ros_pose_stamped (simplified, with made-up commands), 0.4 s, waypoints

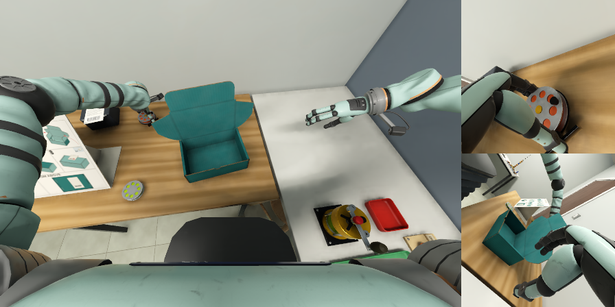R 435 -266 220, 19 37 -91, -7 93 37, 61, tips 13 2 104, 18 76 105, 3 76 105. L 636 390 41, 0 0 -100, -64 -77 0, 81, tips 13 10 103, 18 -84 106, 3 -83 105. Base. Head 0 53. Camera 127 0 579, 50 0 -87, 0 -100 0
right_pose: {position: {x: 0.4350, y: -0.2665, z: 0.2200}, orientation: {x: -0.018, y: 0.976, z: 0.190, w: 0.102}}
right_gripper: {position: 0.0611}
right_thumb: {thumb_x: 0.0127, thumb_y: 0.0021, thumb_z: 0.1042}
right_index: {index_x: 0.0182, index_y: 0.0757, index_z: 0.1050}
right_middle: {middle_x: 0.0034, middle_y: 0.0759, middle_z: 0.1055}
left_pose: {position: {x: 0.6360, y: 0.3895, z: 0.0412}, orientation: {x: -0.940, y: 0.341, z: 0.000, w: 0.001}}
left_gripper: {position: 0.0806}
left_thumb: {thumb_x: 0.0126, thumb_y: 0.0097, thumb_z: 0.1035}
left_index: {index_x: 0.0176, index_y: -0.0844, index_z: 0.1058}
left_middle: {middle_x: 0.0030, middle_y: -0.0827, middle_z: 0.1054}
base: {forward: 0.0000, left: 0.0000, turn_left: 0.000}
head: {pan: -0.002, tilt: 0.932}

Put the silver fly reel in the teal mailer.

right_pose: {position: {x: 0.4345, y: -0.2669, z: 0.2201}, orientation: {x: -0.018, y: 0.976, z: 0.190, w: 0.103}}
right_gripper: {position: 0.0612}
right_thumb: {thumb_x: 0.0131, thumb_y: 0.0024, thumb_z: 0.1038}
right_index: {index_x: 0.0181, index_y: 0.0759, index_z: 0.1050}
right_middle: {middle_x: 0.0034, middle_y: 0.0756, middle_z: 0.1052}
left_pose: {position: {x: 0.6354, y: 0.3891, z: 0.0747}, orientation: {x: -0.940, y: 0.341, z: 0.001, w: 0.001}}
left_gripper: {position: 0.0658}
left_thumb: {thumb_x: 0.0131, thumb_y: -0.0119, thumb_z: 0.1073}
left_index: {index_x: 0.0169, index_y: -0.0735, index_z: 0.1081}
left_middle: {middle_x: 0.0034, middle_y: -0.0751, middle_z: 0.1056}
base: {forward: -0.0001, left: 0.0000, turn_left: 0.000}
